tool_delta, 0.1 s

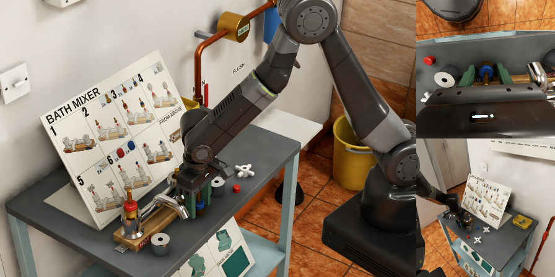R -26 1025 1224, 0 100 0, -58 0 -82, 50. Base. Camera 1046, 0 56 83, 100 0 0

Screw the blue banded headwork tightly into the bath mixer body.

R500500500500500500464 B500500500
